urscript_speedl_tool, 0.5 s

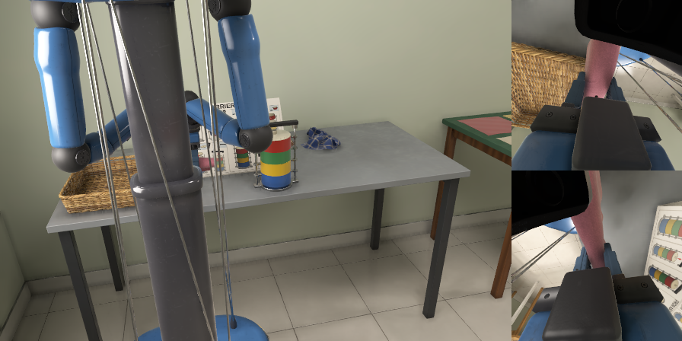R -241 573 1334, 0 100 0, -19 0 98, 28. L -367 572 1308, 0 100 1, 20 1 -98, 42. Base. Camera 715, -2 42 91, 100 4 0

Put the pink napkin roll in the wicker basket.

speedl(in_tool([0.000, 0.000, 0.000, 0.00, 0.00, 0.00]), a=5) # right
rq_move(184) # right
speedl(in_tool([0.000, 0.000, 0.000, 0.00, 0.00, 0.00]), a=5) # left
rq_move(148) # left
set_base([0.030, 0.019, 0.000])
